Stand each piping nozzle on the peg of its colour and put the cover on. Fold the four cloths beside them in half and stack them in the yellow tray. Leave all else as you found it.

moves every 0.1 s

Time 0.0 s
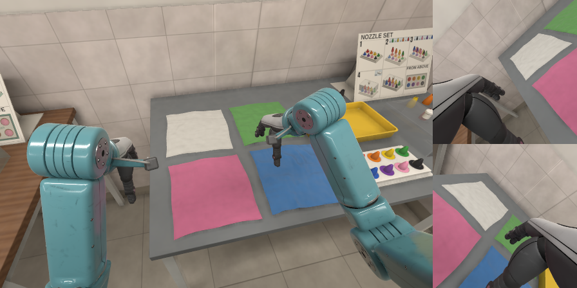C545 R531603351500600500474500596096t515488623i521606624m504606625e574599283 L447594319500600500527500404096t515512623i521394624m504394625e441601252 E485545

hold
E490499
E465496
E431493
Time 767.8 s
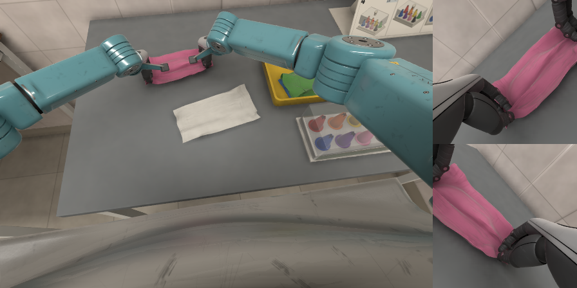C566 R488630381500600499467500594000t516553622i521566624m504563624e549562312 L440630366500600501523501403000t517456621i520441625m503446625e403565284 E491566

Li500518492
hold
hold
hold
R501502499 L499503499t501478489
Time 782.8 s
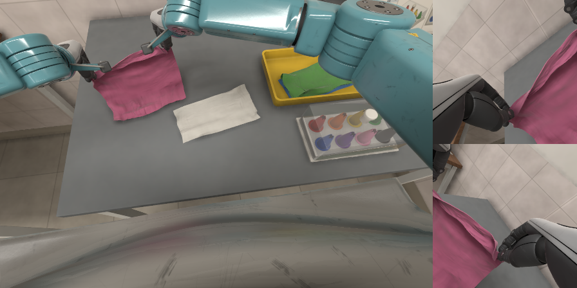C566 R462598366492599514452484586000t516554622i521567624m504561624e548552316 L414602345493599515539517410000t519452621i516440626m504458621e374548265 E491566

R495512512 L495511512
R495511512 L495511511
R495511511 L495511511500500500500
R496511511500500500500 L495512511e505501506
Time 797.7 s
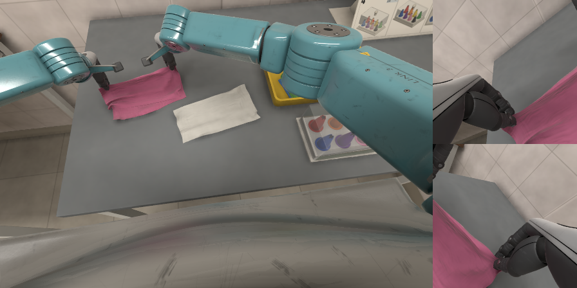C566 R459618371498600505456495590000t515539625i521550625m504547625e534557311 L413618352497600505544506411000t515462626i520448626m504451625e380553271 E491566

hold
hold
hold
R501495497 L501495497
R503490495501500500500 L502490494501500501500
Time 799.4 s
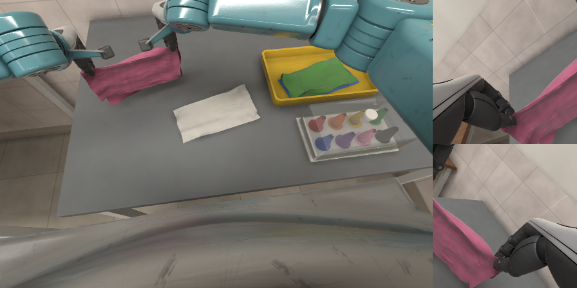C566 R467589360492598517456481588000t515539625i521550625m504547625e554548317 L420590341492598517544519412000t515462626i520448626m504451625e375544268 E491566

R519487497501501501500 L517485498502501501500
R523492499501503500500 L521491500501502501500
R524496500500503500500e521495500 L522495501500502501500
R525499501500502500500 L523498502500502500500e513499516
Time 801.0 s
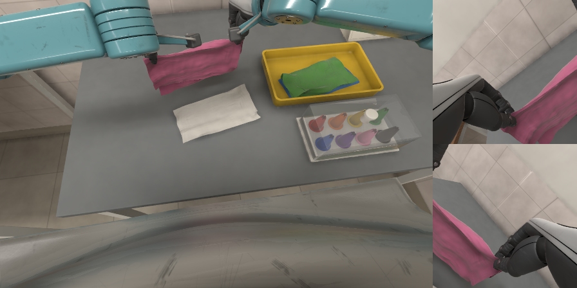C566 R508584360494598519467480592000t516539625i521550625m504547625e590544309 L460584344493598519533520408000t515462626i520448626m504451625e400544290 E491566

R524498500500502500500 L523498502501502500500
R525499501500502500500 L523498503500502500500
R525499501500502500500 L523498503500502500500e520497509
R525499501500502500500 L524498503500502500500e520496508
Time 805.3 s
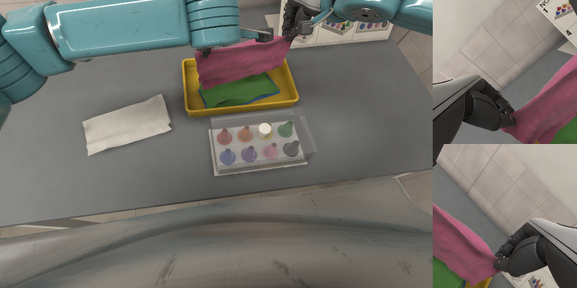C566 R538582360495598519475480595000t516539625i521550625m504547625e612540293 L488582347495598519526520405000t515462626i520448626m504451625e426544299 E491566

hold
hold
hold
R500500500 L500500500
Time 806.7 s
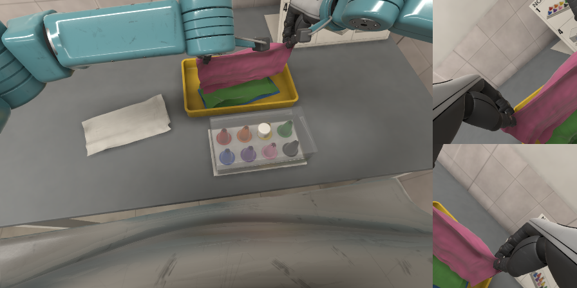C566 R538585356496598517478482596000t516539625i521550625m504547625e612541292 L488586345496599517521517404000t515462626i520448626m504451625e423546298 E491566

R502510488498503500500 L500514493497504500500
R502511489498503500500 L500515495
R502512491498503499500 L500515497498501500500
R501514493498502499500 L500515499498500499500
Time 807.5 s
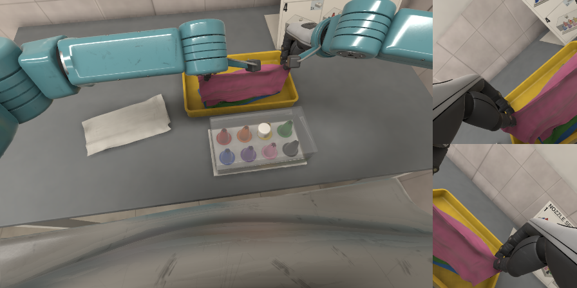C566 R539596350498599512482488598000t516539625i521550625m504547625e612545291 L488598344498599510518511402000t515462626i520448626m504451625e422552296 E491566

R499514507498500500500 L498512510
R499513508 L498512510
R499513509 L499511511
R499512511 L499510511
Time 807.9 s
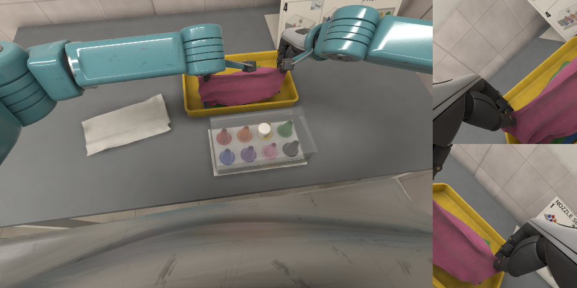C566 R539602354498600510482490598000t516539625i521550625m504547625e610548292 L488603348498599510518510402000t515462626i520448626m504451625e423553296 E491566

R499511512 L498510511
R499511511 L498511511
R499511511e494501505 L498511512
R499511511 L498510512
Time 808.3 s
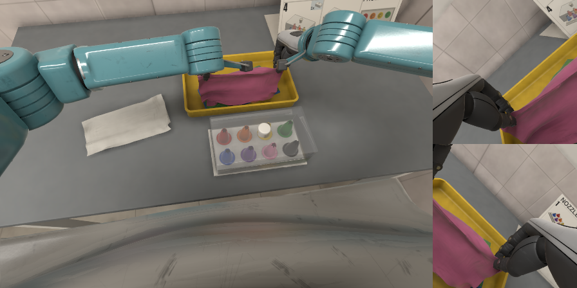C566 R538607359498600510482490598000t516539625i521550625m504547625e607549294 L487608353498599510518510402000t515462626i520448626m504451625e425555296 E491566

R498510512 L498509512500500500500
R499510512 L498510512
R499510512 L498510512
R499510512 L498510511
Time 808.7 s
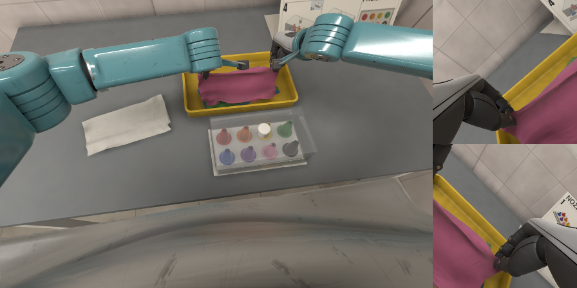C566 R537612364498600510482490598000t516539625i521550625m504547625e604551297 L486613358498600510518510402000t515462626i520448626m504451625e427557295 E491566

R498510512 L498510511
R499510512 L498510512
R499511512 L498510512
R499511512 L498511511
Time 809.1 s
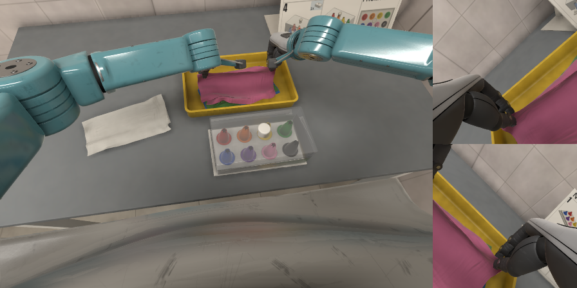C566 R537616369498600510482490598000t516539625i521550625m504547625e600554299 L486617363498600510518510402000t515462626i520448626m504451625e429558295 E491566

R498510512 L498511511
R499510511 L498510512
R499511511499500500500 L498510512499500500500
R499511511 L499510511
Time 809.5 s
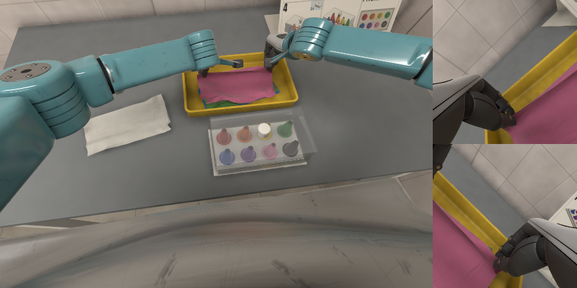C566 R536621374498600509482491598000t516539625i521550625m504547625e597556301 L485622368498600509518509402000t515462626i520448626m504451625e434560295 E491566

R499510512 L498511510
R499510510 L498510509
R499509508500500499500 L498509508
R500507505499500499500 L499507506
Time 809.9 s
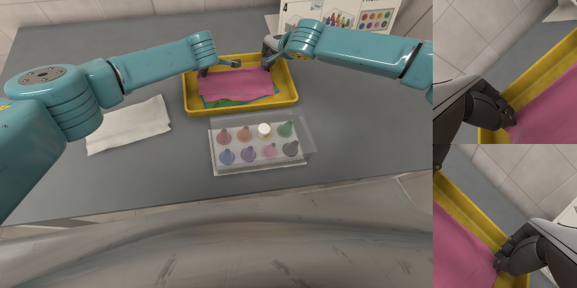C566 R535625378498600508482492598000t516539625i521550625m504547625e593558303 L484626372498600508518509402000t515462626i520448626m504451625e438561294 E491566

R500505504 L499505504499500500500
R500503502 L499503502
hold
hold
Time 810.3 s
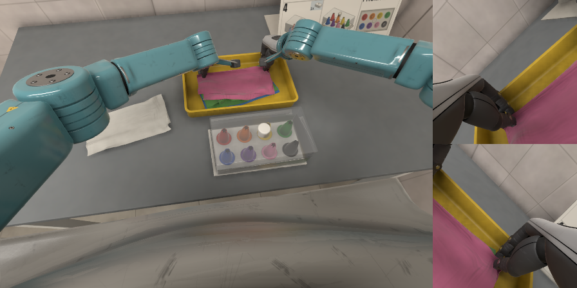C566 R535626379499600508482492598000t516539625i521550625m504547625e591558303 L484627373498600508518508402000t515462626i520448626m504451625e440561294 E491566

hold
Rt503529486i498482491m501493495 Lt504468485i499518491m501509495
Rt501514493i499494496m500503498 Lt502483493i500506496m500499498
Rt499497499i500511501m500514501 Lt501502498i500492500m499488500
Rt499490500i500515501m499514500 L500500500t500509499i500488500m499486500
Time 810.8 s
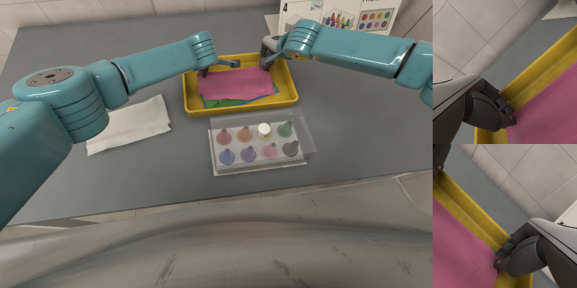C566 R535626379499600508482492598000t516540624i521554625m504552624e591558303 L484627373498600508518508402000t515461625i521446625m505447625e440561294 E491566

Rt499487501i500513500m500516501 Lt500512499i500487500m499486500
Rt499490501i500507499m500508500 Lt499510500i500492500m500493500
Rt500496500i500501499m500503500 Lt500504500i500498500m500495500
hold
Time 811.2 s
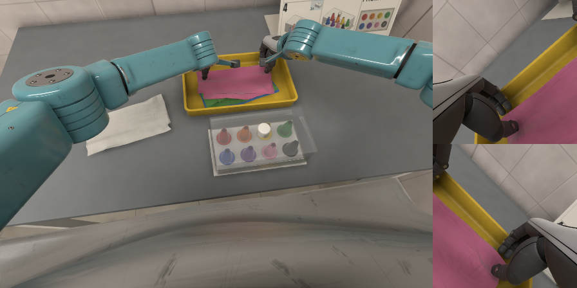C566 R535626379499600508482492598022t515528624i521565625m504565625e591558303 L484627373498600508518508402022t515472624i521434625m504435625e440561294 E491566

Rt500501500 Lt500499500
hold
Lm500501500
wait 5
R500496500 L500496500
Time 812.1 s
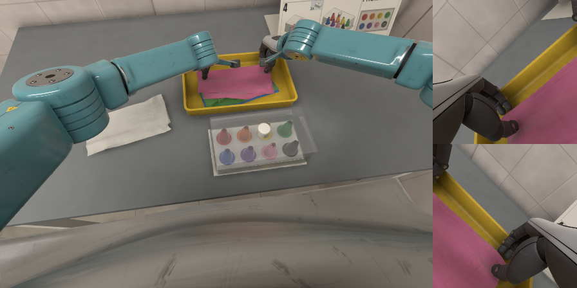C566 R535626379499600508482492598021t515529624i521565625m504565625e591558303 L484627373498600508518508402021t515471624i521435625m504435625e440561294 E491566

R500492500 L500492500e494494503
R500488500e504492501 L500488499e492492504
R500487499e505490501 L500486498
R501485498 L500484498
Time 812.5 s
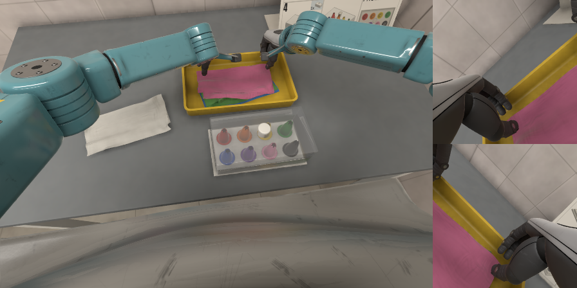C566 R535621378499600508482492598021t515529624i521565625m504565625e593555304 L484622372498600508518508402021t515471624i521435625m504435625e437558295 E491566

R501485497501500500500 L500485498501500500500
R500484497 L501485497
R500485497 L500484497501500500500
R500487497 L500485497
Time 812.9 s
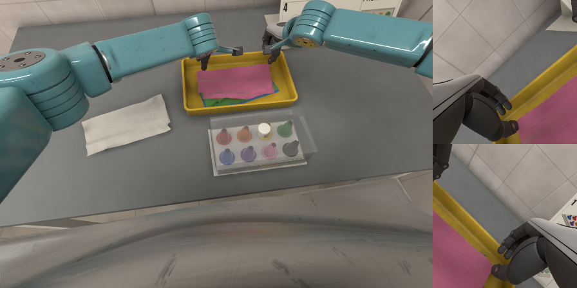C566 R535614377499600509482491598021t515529624i521565625m504565625e595553303 L484615371498600509518510402021t515471624i521435625m504435625e434556296 E491566

R501489497501500500500 L501488497
R501491498 L500492498
R500494499 L500494499
R500497499 L500497499
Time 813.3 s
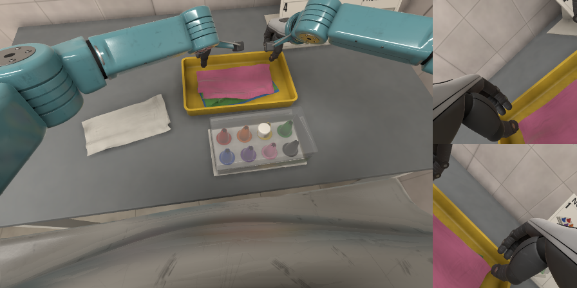C566 R536611377499600510482490598021t515529624i521565625m504565625e597551303 L484612370498600509518510402021t515471624i521435625m504435625e432554297 E491566

L501499499501500500500
hold
L500500500500500500500
R499500500t500496500i500503500m500503500 L498500500t500504500i500496500m500497500
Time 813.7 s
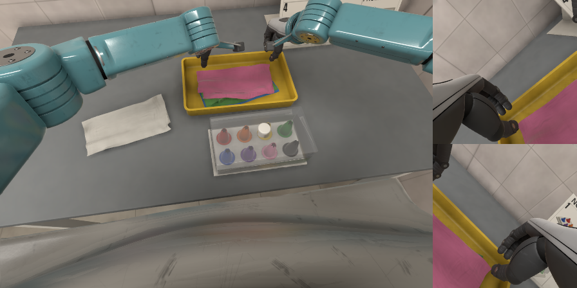C566 R536611376499600510482490598021t515529624i521565625m504565625e597551302 L485611370498599510518510402021t515471624i521435625m504435625e432554297 E491566

R492499498500499500500t500494500i500506500m500505500 L492499496500499500500t500506500i500494500m500495500
R483498496500498500500 L485498492500498500500
R473497494500497500500 L475497487500497500500e472497497
R466496492500496500500 L469496484500497500500e466496496
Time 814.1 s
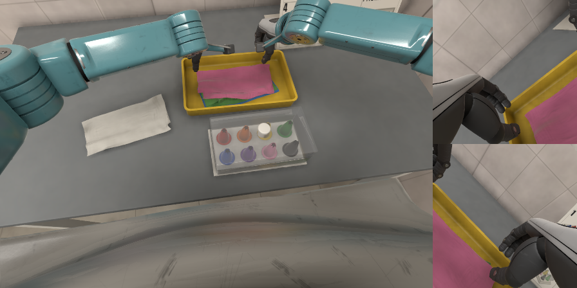C566 R527610374498600510479490597032t515524624i521570625m504570625e594552304 L477610366498599510521511403032t515477624i521430625m504430625e424554296 E491566

R464496490500496500500m500501500 L467496482500497500500
R464496490500496500500 L467496482499496500500
R464496491500496500500e480500510 L467496482499496500500
R465496491500496500500e479499510 L467496482499496500500
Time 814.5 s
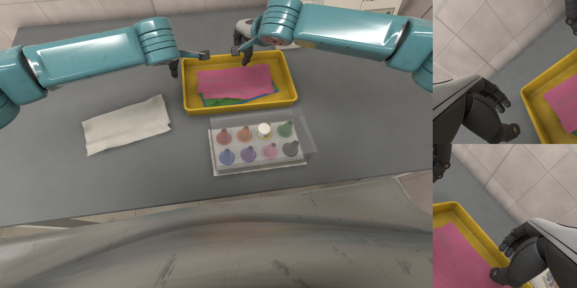C566 R513608371498600510474490596032t515523624i521571625m504571625e586553308 L464609359498599510526510404032t515477624i521429625m504430625e409554292 E491566

R465496491500497500500e478501509 L466496482500496500500
R464497491500497500500e477503508 L467496483500496500500
R464498490500496500500e475502508 L467498483499497500500
R464499490500496500500 L466499483499497500500
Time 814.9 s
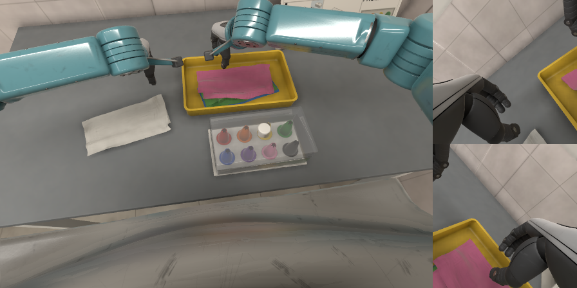C566 R498607367497600509469490595032t515523624i521571625m504571625e576554312 L450607351497599510531510405032t515477624i521429625m504430625e396553285 E491566

R465501490499497500500 L466501483499497500500
R465504489498497500500 L466503485498497500500e474495481
R465505489499497500500 L465505486498498500500e475494480
R465505489499497500500 L465505485498498500500e476495478
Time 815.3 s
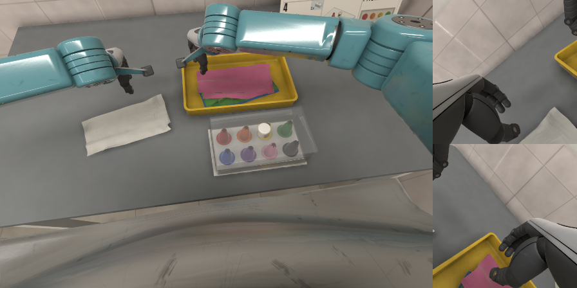C566 R481609361497600507464492593032t515523624i521571625m504571625e564556314 L433609344497600508535508407032t515477624i521429625m504430625e384551277 E491566

R465505489499497499500 L465505485499498500500e477496476
R465505489499498499500 L466506485499498499500
R465505489499498500500 L466506485498498499500
R465506489498497500500 L466506485498498500500
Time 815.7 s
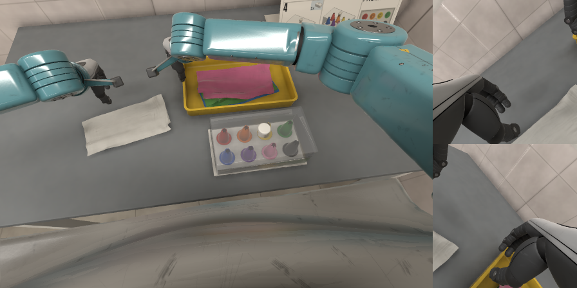C566 R466611357498600505461494592032t515523624i521571625m504571625e550557314 L419611337498600506538506408032t515477624i521429625m504430625e375549266 E491566

R465506489499497500500e468499496 L466505485498498500500
R465506488499497500500 L465506485499497499500
R466507489499497499500 L466508486499497499500
R469511490498497499500 L469512487498498499500
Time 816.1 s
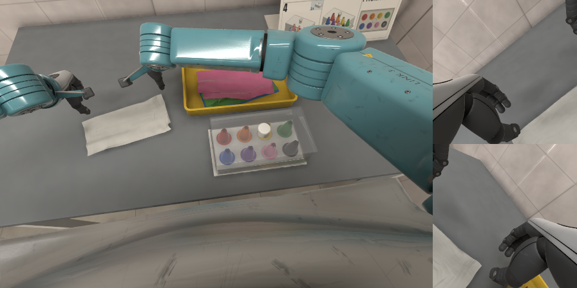C566 R453614352499600503457496590032t515523624i521571625m504571625e536558311 L406614332499600504541504409032t515477624i521429625m504430625e368547255 E491566

R478518493498498499500 L478518491497499499500
R489523497 L488523495
R496520500499500500500 L496521499498500500500e502504503
R500515500499500500500 L499515500
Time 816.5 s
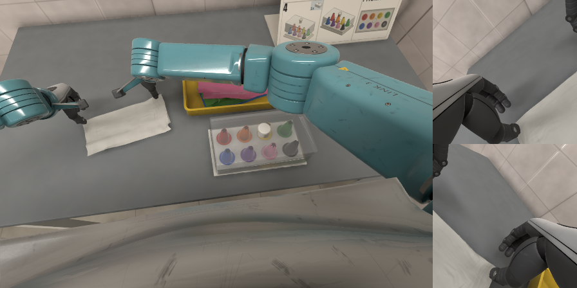C566 R447622350500600501456499590032t515523624i521571625m504571625e528561307 L400622329500600500542501409032t515477624i521429625m504430625e367548251 E491566

R500508500499500500500 L500507501
hold
hold
hold
R500502500 L500502500
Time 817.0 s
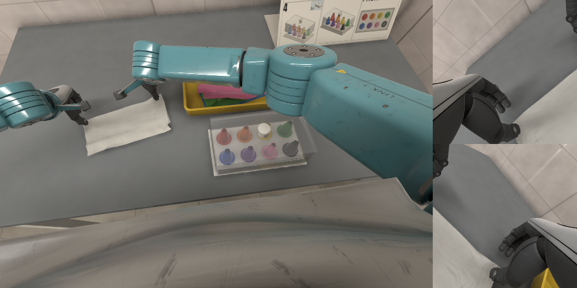C566 R447624350500600500456500590032t515523624i521571625m504571625e527562306 L400624329500600500542500409032t515477624i521429625m504430625e368549252 E491566

R500505500 L500505500
R500508500 L500508500
R500509500 L500509500
R500509500 L500509500
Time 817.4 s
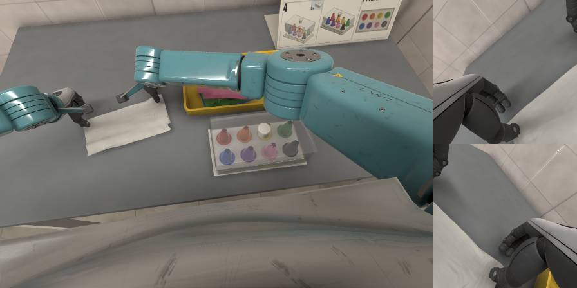C566 R447627350500600500456500590032t515523624i521571625m504571625e526563306 L399627329500600500542500409032t515477624i521429625m504430625e368550252 E491566

R500508500 L501508500
R500506500 L501506500
R500504500 L500504500
hold
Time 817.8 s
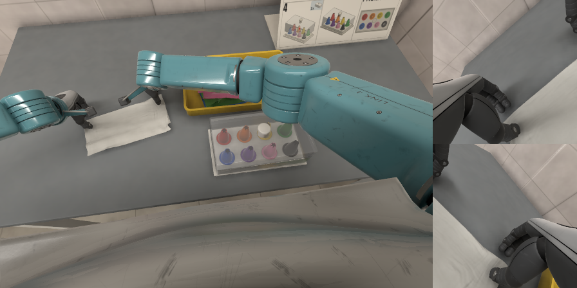C566 R447629350500600500456500590032t515523624i521571625m504571625e526564305 L400629329500600500542500409032t515477624i521429625m504430625e369552253 E491566

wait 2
Rt500505500i500496500m500495500 Lt500496500i500504500m500504500
hold
Ri500496500 Li500504500m500504500
Rt501505500i500496500m500495500 Lt500497500i500504500m500504500
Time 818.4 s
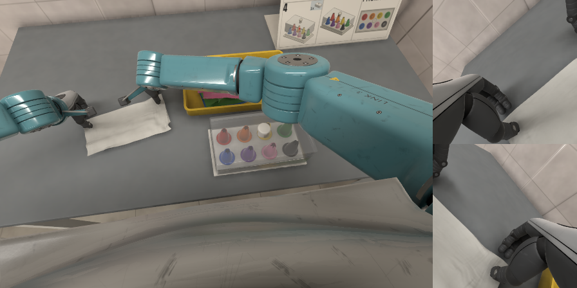C566 R447629350500600500455500590025t515526625i521567625m504566625e525564305 L400629329500600500542500409025t515474624i521433625m504433625e369552253 E491566

Rt501505500i500496500m500495500 Lt500497500i500504500m500504500
Rt500505500i500496500m500495500 Lt500497500i500504500m500504500
Rt500506500i500496500m500495500 Lt500497500i500505500m500504500
Rt500506499i500496500m500495500 Lt500497500i500505500m500504500
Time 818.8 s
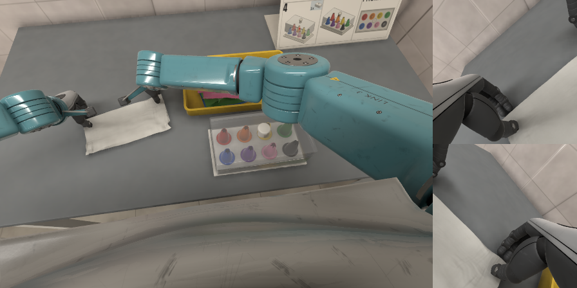C566 R447629350500600500456500590018t515529625i521563625m504561625e525564305 L400629329500600500542500409018t515471624i521437625m504438625e369552253 E491566

Rt500507499i500496500m500495500 Lt500496500i500505500m500504500
Rt500507499i500496500m500495500 L500501500i500505500m500504500
Rt500505500i500495500m500495500 Lt500496500i500505500m500504500
Rt500505500i500495500m500495500 Lt500496500i500505500m500504500
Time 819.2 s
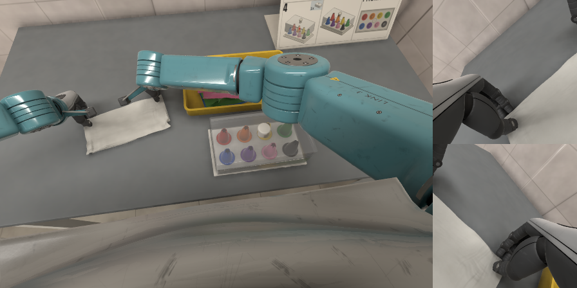C566 R447629350500600500456500590007t515535624i521558625m504555625e525564305 L400630329500600500542500409010t515468624i521443625m504442625e369552253 E491566

Rt500505500i500495500m500495500 Lt500496500i500505500m500504500
Rt500506500i500495500m500495500 Lt500495500i500506500m500505500
Rt500507500i500495500m500494500 Lt500495500i500506499m500505500
Rt500504499i500494499 Lt500494500i500505499m500505500
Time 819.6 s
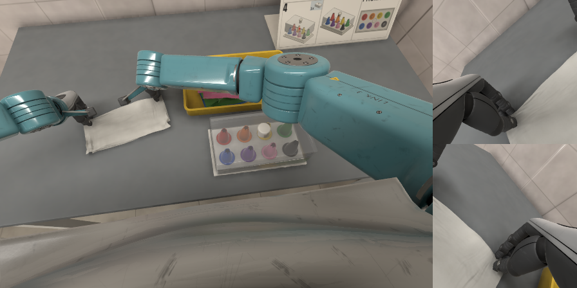C566 R447629350500600500456500590000t515537626i522553626m504550626e525564305 L400629329500600500542500409001t515465625i521449626m504448625e369552253 E491566

Rt501506498i499497499m500498499 Lt500493500m500505500
Rt502517494i498490496m501495497 Lt500490497i499506498m500502499
Rt503527489i498485493m501491495 Lt502477492i498515494m500506497
Rt505533484i498480490m501489494 Lt504467484i497522489m501510494
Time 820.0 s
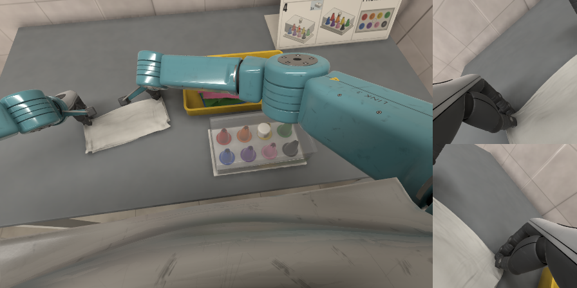C566 R447629350500600500456500590000t514543624i520550625m505546625e525564305 L400629329500600500542500409000t515464626i521450625m504452625e369552253 E491566

Lt504465483i497523488
Rt505530485m501491494 L499501500
hold
Rt505528485
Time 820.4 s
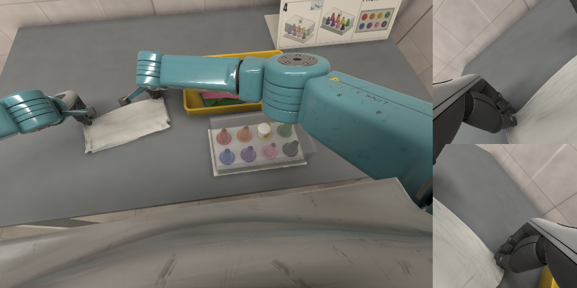C566 R447630350500600500456500590000t514546624i522550625m503545625e525564305 L400629329500600500542500409000t516463625i522450625m504454624e369552253 E491566

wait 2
R500499500 L500499500
R500497500 L500497500
R500494500 L500495500
R500493499 L501493499
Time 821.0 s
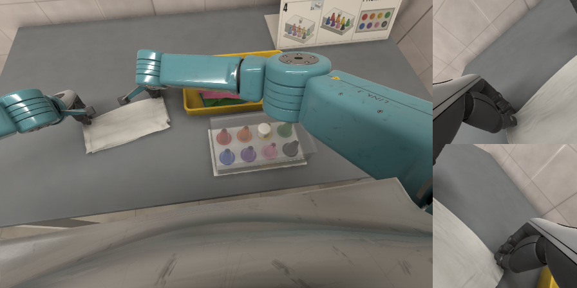C566 R447628350500600500456500590000t514546623i522550626m503545624e526564305 L400628329500600500542500409000t516463625i522450626m504455624e368551253 E491566

R501493499 L501493499
R501494499 L500494500
R500496500 L500495500
R500497500t501498501i499499500m501505501 L500497500
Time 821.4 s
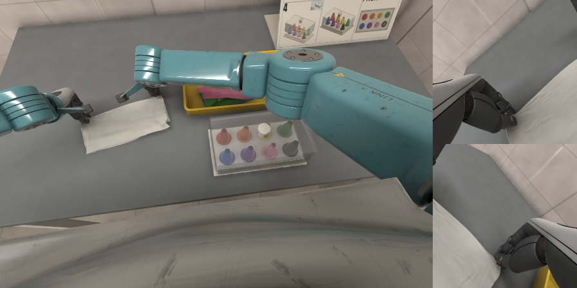C566 R447626350500600500456500590000t514546623i522550626m503545624e527563306 L400626328500600500542500409000t516463625i522450626m504455624e368550252 E491566

hold
Rt501498501 L500499500
Rt501502499i500496498m500501500
Rt500502499i500497499
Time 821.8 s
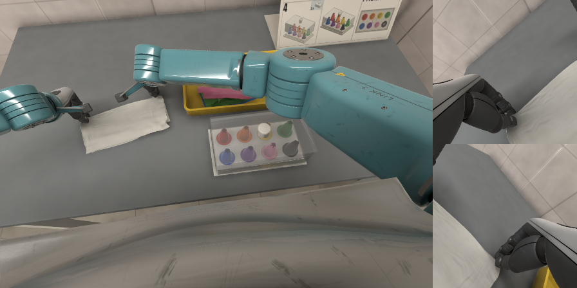C566 R447625350500600500456500590000t515543625i521552626m504549625e527563306 L400625328500600500542500409000t516463625i522450626m504455624e368550252 E491566

Rt500501499i500498499m500501500
Rt500501499i500497499
hold
Rt500502499m499500500
Rt500503499m500499500
Rt500500499i500499499m500502500
R500499500t500491501i500508501m500510501
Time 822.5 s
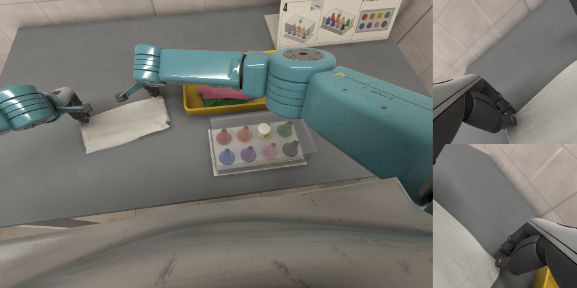C566 R447625350500600500456500590000t514543624i522552626m504549625e527563306 L400625328500600500542500409000t516463625i522450626m504455624e368550252 E491566

R500498500t500480500i501518501m499517501e500496503
R500497500t500478500i500520500m500517500
R500497500i499514499m500515500
R500497500t500493500
